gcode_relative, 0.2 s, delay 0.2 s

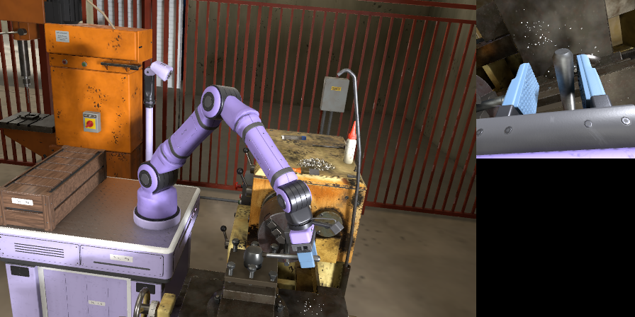R 799 -539 1160, 33 -6 -94, -18 -98 0, 46. Camera 651 -1536 1810, -7 93 -35, 99 10 8

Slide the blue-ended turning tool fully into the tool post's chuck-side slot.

G91 G1 X0.3 Y-1.4 Z11.3 A0.0 B0.0 C-0.1 S48.9
